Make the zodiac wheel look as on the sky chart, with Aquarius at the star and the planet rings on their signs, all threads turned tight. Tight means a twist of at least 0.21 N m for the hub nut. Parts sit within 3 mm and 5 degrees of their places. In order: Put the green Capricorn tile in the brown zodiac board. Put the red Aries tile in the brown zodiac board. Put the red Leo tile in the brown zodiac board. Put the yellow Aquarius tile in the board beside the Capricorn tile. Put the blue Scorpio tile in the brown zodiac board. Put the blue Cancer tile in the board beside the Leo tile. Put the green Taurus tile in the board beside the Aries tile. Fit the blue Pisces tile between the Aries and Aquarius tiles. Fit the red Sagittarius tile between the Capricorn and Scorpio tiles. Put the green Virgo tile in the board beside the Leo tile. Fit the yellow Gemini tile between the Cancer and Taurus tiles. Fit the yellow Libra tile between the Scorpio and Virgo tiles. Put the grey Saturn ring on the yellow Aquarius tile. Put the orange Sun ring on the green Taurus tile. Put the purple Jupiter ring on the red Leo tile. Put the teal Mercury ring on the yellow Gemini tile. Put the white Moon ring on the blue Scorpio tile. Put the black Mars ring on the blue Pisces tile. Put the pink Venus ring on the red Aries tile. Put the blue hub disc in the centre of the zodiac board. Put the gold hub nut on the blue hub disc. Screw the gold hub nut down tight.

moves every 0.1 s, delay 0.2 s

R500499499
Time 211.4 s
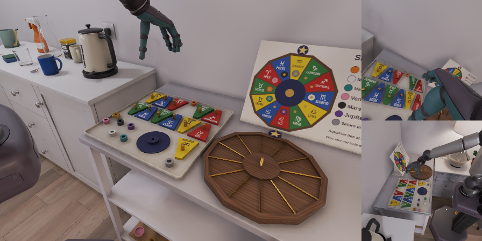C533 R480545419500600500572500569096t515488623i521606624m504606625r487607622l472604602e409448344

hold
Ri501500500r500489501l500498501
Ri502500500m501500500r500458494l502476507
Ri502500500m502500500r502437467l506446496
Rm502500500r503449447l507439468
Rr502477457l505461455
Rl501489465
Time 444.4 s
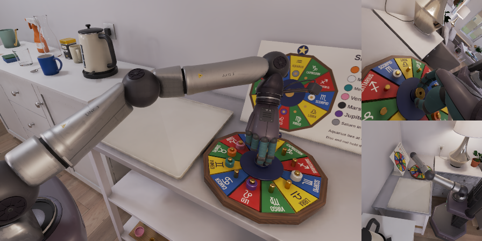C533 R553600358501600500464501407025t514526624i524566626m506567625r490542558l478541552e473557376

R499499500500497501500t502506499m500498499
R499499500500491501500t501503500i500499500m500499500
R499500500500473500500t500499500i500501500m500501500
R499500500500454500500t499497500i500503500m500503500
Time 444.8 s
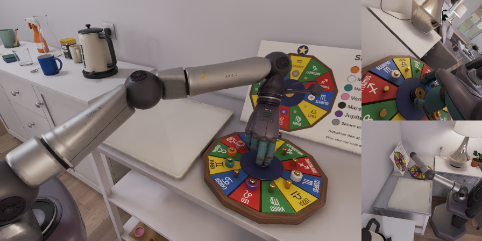C533 R553600359500600500463500407026t516526624i524567626m506567625r490542558l478541552e473558376

R499499500500439500500t499495500i500505500m500505500e437483538
R498499499499431500500m500504500
R498498499499428499500i500503500m500502500r500499501l500500501
R498499498499427499500r500500503l500500503
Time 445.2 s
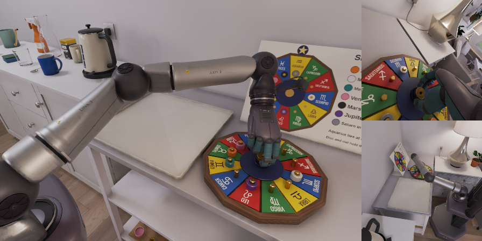C533 R554600359500600502501502400032t515523625i524570626m506570625r490542558l478541552e462554384

R498499499499428499500r500500504l500500503
R498500498499428498500r500500504l501498505
R499501499499431498500r500500503l501498503e495418437
R499501499500434498500l501499503
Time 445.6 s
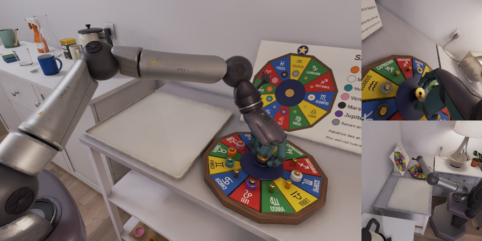C533 R553600359498600502578503438037t515521625i524573626m506572625r490542561l478541555e443532383

R499500500500436498500r500500502l500500502
R499497500500438498500e528450404
R500494501501437497500r500499501
R500493501502434497500r500499501e536486427
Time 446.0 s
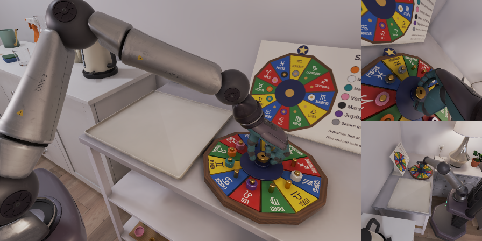C533 R553602358497600500600503506037t515521625i524573626m506572625r490542564l479539559e449510356

R501493501502431498500
R501494501503428498500r500499501
R501496500503427499500
R501497499503427500500
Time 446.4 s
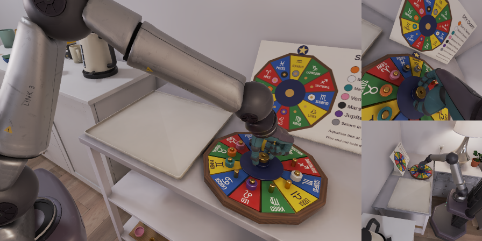C533 R553601359498600498571503570037t515521625i524573626m506572625r490541565l478539559e460508336

R500498498502427500500
R499498498502428501500e553552491
R499499497501428501500
R499499498501428501500t500501500
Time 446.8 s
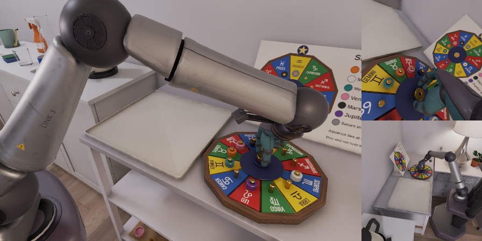C533 R553600359501600499499501600037t515521625i524573626m506572625r490540566l479539559e477520329

R499499497500436501500
R499499497500456501500
hold
R498499498500491501500
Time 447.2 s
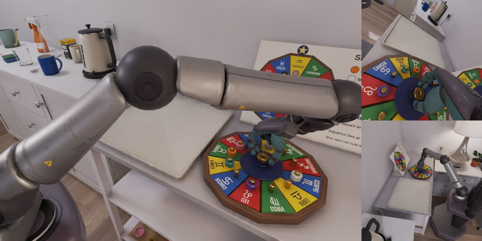C533 R553600359501600500436501577036t515521625i524573626m506572625r490540566l479539559e487534330

hold
hold
R498500500t500505500i500495500m500496500
R498500500500501500500t500506500i500494500m500495500
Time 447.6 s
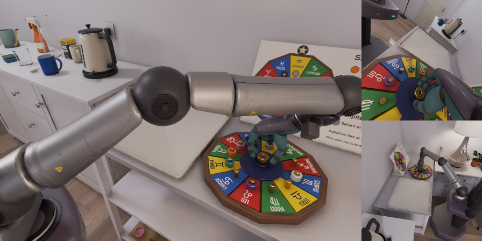C533 R553600358500600500422500563036t515521625i524573626m506572625r490540566l479539559e491540331

Rt500506500i500494500m500495500
R499500500500502500500t500501500i500494500m500495500
R499500500500503500500i500494500m500499500
R499500500500506500500t500506498i500498499m500499499
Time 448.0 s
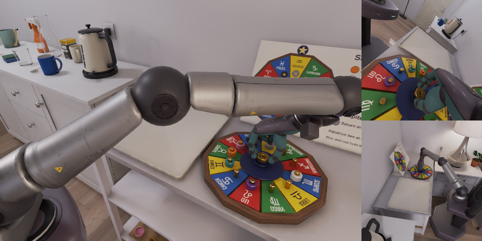C533 R553600358500600500423500563027t515525625i524567626m506568626r490540566l479539559e491540331

R499499499500512500500t501511497i499497498m500497498r500500497l500500498
R499499499500520500500t501508498i499498499m500498499
R499499500500535500500r500500497l501500497
R499499500500551500500r500500497e469453495
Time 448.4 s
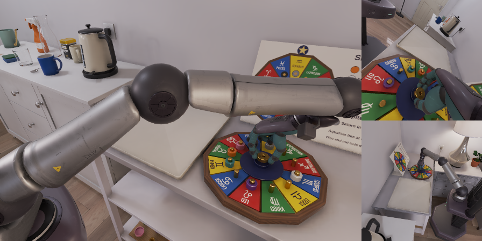C533 R553600358500600500426500568026t515526624i524566626m506567625r490540565l478539559e490538330

R499499500500562500500l501501498
R498498500500567499500i499496499r500501498l500501498
R498498499500569499500t502508499
R498498499500570499500i499496499r500501498l500501498
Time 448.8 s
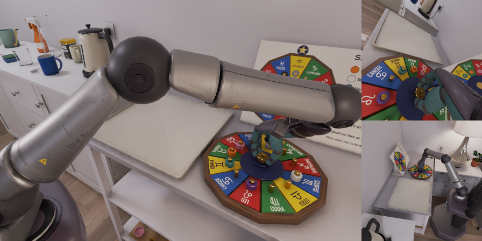C533 R553600359499600499465500594026t514526624i524566626m506567625r490540561l479540556e482526329

R499499499500570499500t502509499m500498500e448463519
R499499499500570499500r499501498l500500498
R499499499500568499500t503509498m500497499l500500499
R498499499500566499500
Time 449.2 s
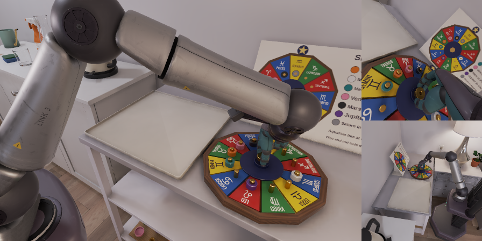C533 R553600359499600499540501592025t514526625i524566626m506567625r490541559l479541554e466511331

R499500499500564499500e459503562
R499500500499562499500t502507499i499494499r500501499
R499499500499561499500
R500497500498562498500
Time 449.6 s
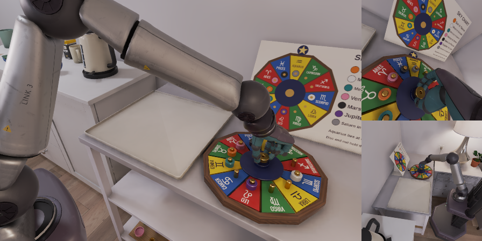C533 R553601358498600501594502533025t515528624i524568626m506567625r490542558l478541553e450508350

R500496501498563498500
R500496501497566498500e489588583
R500496501498568499500e505589563
R500496501498569499500
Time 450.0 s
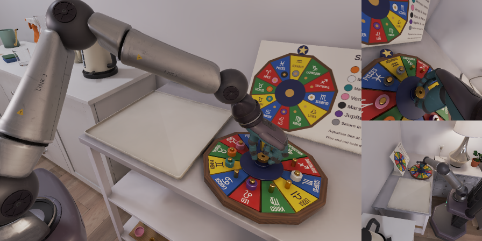C533 R553601358498600502597502474025t516527625i524567626m506567625r490543557l478541553e443520372

R499497501498570500500
R499498500498570500500
R499499500498570501500
R499500499498570501500
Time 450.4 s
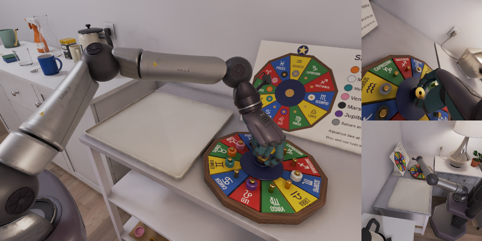C533 R553600359500600502553502415025t515526625i524566626m506566625r490543557l478541553e448545388

R499499499499562501500
R498499498499542502500
hold
R498499499
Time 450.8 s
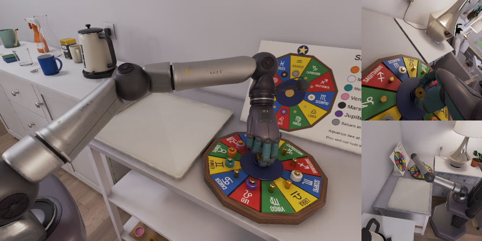C533 R553600359502600500473501404025t514527625i524567626m506567625r490543557l478541553e471556378

R498499499500503501500
Re503505499
hold
Rt501509498i499495498m500499500
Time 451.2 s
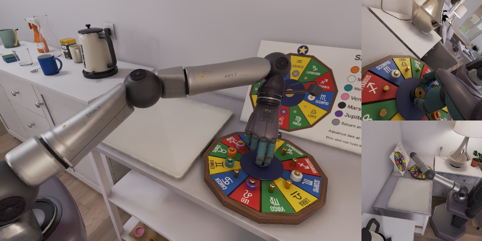C533 R553600358500600500462500408025t515526625i524566626m506566625r490543557l478541553e473557376

hold
hold
R499499499500497500500t501508498i499496499
R499499499500491500500t500503500i500498500
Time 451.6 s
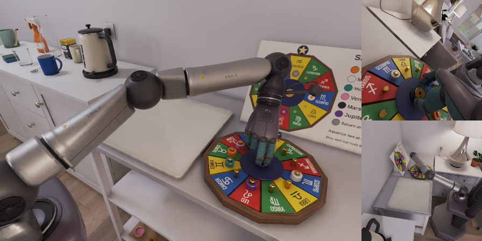C533 R553600358500600500461500408025t515526625i524566626m506566625r490543557l478541553e473558376

R499499500500472500500t500499500i500501500m500501500
R499499500500453500500t500497500i500503500m500503500
R499499500500438500500t500496500i500505500m500505500e436481537
R499499500499431500500t500495499i500506500m500507500r500500502l500499502
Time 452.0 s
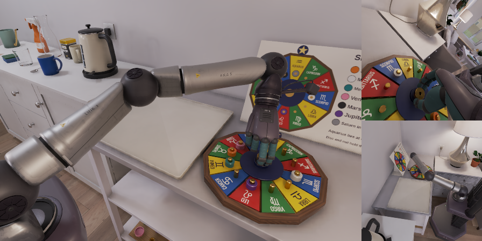C533 R553600358500600501477501403028t516524625i524567626m506567625r490543557l478541553e471557378

R499498499499428500500t500497499i500504500m500504500l500499504
R498499499499427499500t500499499m500501500r500497504
R498499499499427499500t500501500r500499503l500500503
R498500499499428498500e478422458
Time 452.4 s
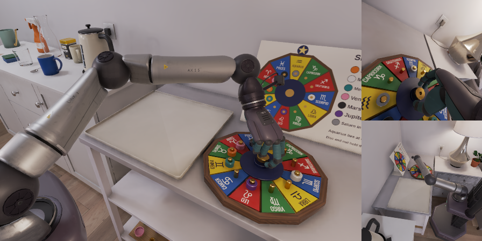C533 R553600359499600502557502418038t515520624i524573626m506573625r490542560l478540556e448544388

R498501499499430498500r500500502l501500502
R499501499499433498500r500500502
R499499500500436498500r500500502
R500496501501438498500r500500502l500499501e529451403
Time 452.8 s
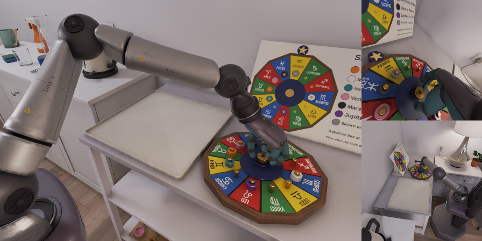C533 R553601358497600500598503481037t516521625i524573626m506572625r490541563l478540558e444519371

R500493501501437497500e532470412
R500493501502434497500e536487426
R501493501502430498500r500499501
R502494501503428498500
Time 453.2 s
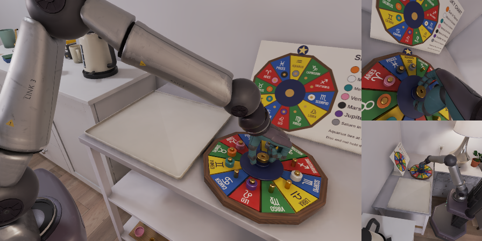C533 R552602358497600498588503548037t516521625i524573626m506572625r490541565l478539559e454507343

R501496501503427499500
R501497500503427499500
R500497499502427500500
R500498498502427500500e553551492
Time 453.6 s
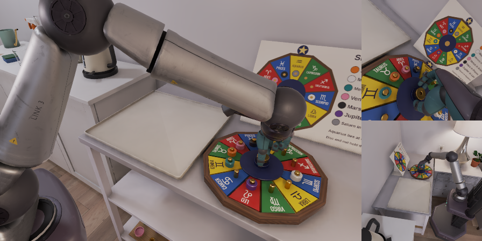C533 R553601359500600498528502596037t516521625i524573626m506572625r490540566l478539559e469512330

R499498497501427501500
R499499497501427501500
R499499498501436501500
R499499498501457501500
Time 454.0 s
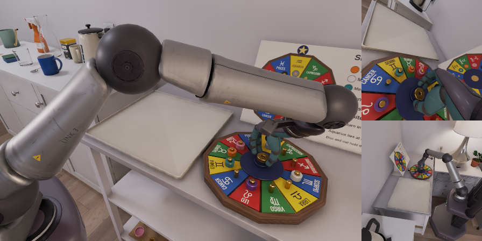C533 R553600359501600499459501591037t516521625i524573626m506572625r490540566l478539559e481524329

R498499498500477501500
hold
hold
hold
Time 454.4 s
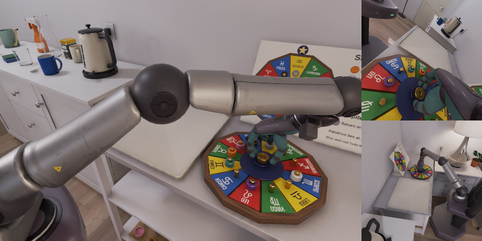C533 R553600358500600500423500563037t516521625i524573626m506572625r490540566l478539559e490539330

Rt499504500i500495500m500497500
R499500500500501500500t499505500i500494500m500495500
Rt500505500i500494500
R499500500500502500500t500505500i500494500m500495500
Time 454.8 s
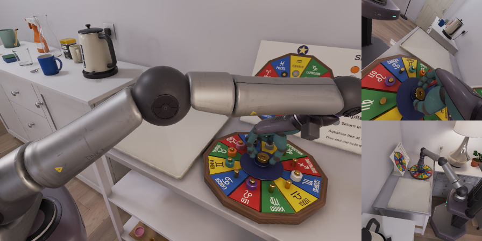C533 R553600358500600500422500562033t515523625i524571626m506571625r490540566l478539559e491540331

R499499500500503500500t500500499i500494500m500495500
R499499500500506500500t500502499i500498499m500499499
R500499500500512500500t501507499i499497499m500499499r500501499l501500499
R500499499500520500500t501510499m500498499r500500497l501501497
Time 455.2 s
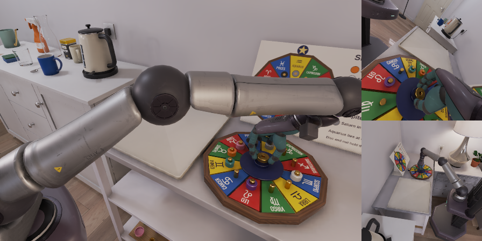C533 R553600358500600500423500564027t515524625i524565626m506566626r490540566l478539559e491539330

R499499500500536500500
R499499500500551499500i499495499r500500497e469453494
R499499500500562499500r500500497l500500498
R499499500500567499500m500497499l500500498
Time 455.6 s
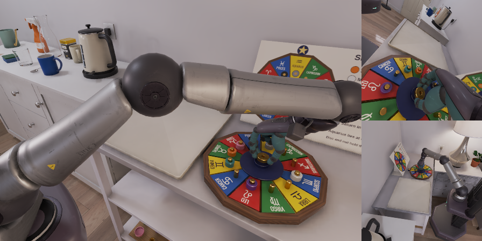C533 R553600358500600499442500582025t515526625i524566626m506567625r490540563l479540557e488534329

R499499499501569499500r500500497l500500498
R499499499501570499500l500501498e449456512
R499499499500570499500
R499499499500570499500t502508498r500501498l500501498
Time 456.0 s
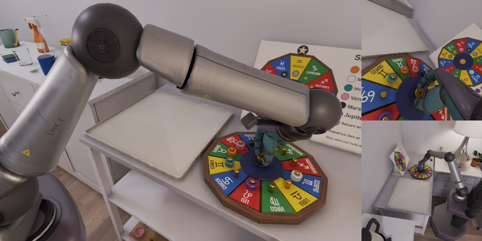C533 R553601359499600500521501598025t514526625i524565626m506566625r490540559l478540554e471514329

R499499499500568499500
R498499498500566499500
R499500499499563499500r500502499e460503562
R499500499499561499500
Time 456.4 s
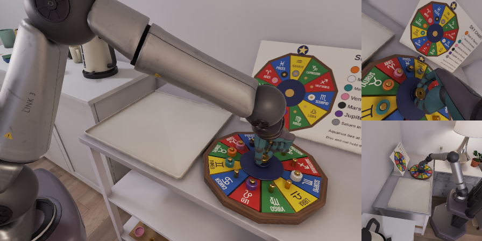C533 R553601359498600500583501556025t514527624i524566626m506567625r490541558l478541552e456506338

R500499499499561499500
R500498500499562499500e468559601
R500496500498563499500
R500496501497565499500
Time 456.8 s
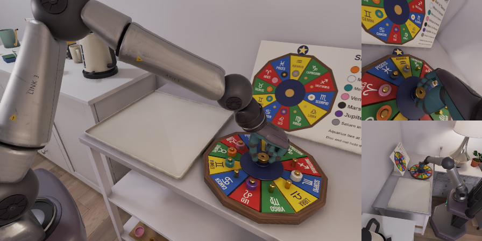C533 R553601358498600502600502500025t516527624i524567626m506567625r490543557l478541552e448510356

R500496501497568499500
R499496501497569499500
R499497501497570499500
R499498500498570500500e552555500
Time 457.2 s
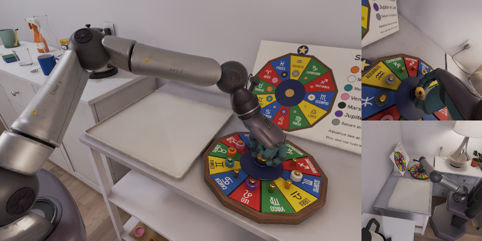C533 R553601358499600502575502434025t515526624i524566626m506566625r490543557l478541552e443533383

R499499500498570501500
R499500499499570501500
R498500499499562502500
R498500499499543502500
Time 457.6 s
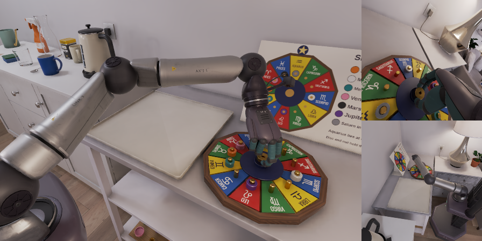C533 R553600359501600501508501400025t514526624i524566626m506567625r490543557l478541552e456552387

hold
hold
hold
hold
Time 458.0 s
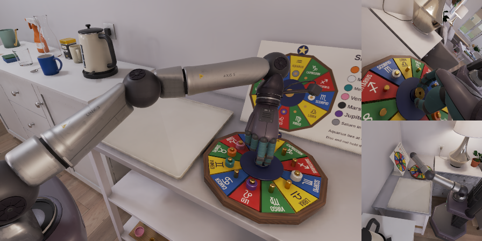C533 R553600359501600500463500407025t515526624i524566626m506567625r490543557l478541552e472557376

R499499499500497500500t501506499
R499499499500491500500t500503500i500498500m500499500
R499499500500473500500t500499500i500501500m500501500e471497523
R499500500500453500500t500497500i500503500m500503500
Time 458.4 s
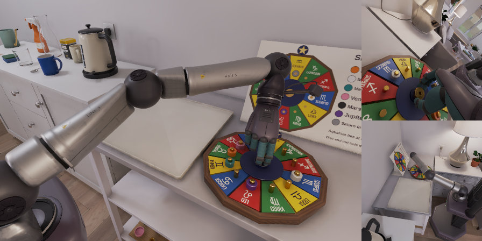C533 R553600358500600500463500407025t515526624i524566626m506566625r490543557l478541552e473557376

R499499500500438500500t500496500i500505500m500505500
R499499499500431500500t500495500i500508500m500506500r500499502l500500502e434471529
R498498499499428500500t500498500i500504499m500504500r500500504l500500503
R498499498499428499500m500501500r500499504l500499503
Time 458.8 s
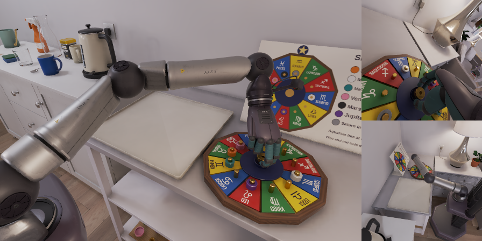C533 R553600359500600502511502401033t515522625i524570626m506570625r490543557l478541552e461554384

R498499499499428498500l500499502
R498500498499428498500i500499500r500500502l501498504
R499501499499430498500r500500502e496417434
R499501499500433498500
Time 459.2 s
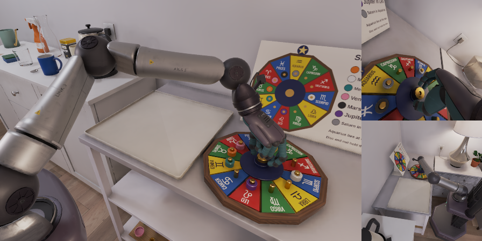C533 R553600358498600502579502438037t515521625i524573625m506573625r490541561l478540555e445538386

R499499500500436498500r500500502l500500502
R500496500500438498500
R500493501501438497500r500500502e532470412
R501493501502434497500r500499501e536488426
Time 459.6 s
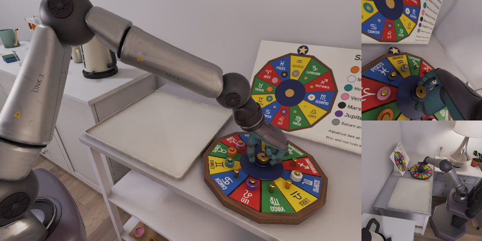C533 R552602358497600500599503515036t515521625i524572625m506572625r490542564l478539559e449509355

R501493501502431498500
R502494500503428498500r500499501
R501495500503427499500
R501497499503427499500
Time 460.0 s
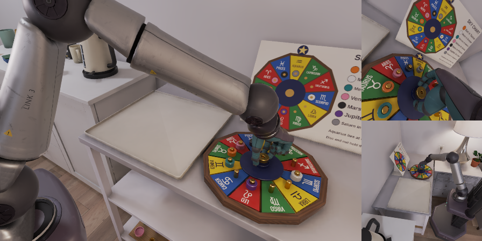C533 R553601359498600498571503571036t515521625i524572625m506572625r490541565l478539560e457507338

R500498498502427500500
R499498498502428501500e553551492
R499498497501428501500
R499499497501428501500
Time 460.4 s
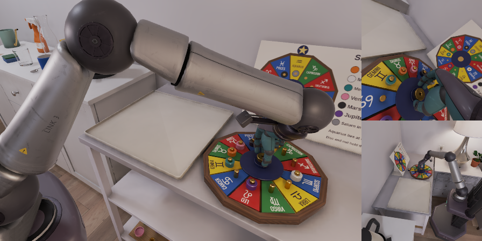C533 R553601359501600499498501600036t515521625i524572625m506572625r490540566l478539560e473516328

R499499497501436501500
R499499498500456501500
R499499498500477501500
R498499499
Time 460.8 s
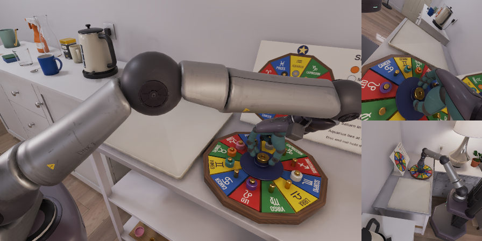C533 R553600359501600500431501572036t515521625i524572625m506572625r490540566l478539560e488534329

hold
hold
R499500500t500504500i500496500m500497500
R499500500500501500500t500506500i500495500m500495500
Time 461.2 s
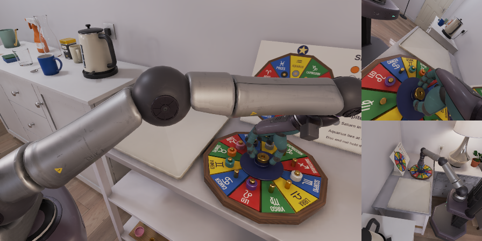C533 R553600358500600500422500563036t515521625i524572625m506572625r490540566l478539560e491540330

Ri500495500
R499499500500502500500t499505500i500495500m500495500
R499499500500503500500t499500500i500495500m500495500
R499499500500506500500i500494500m501500500
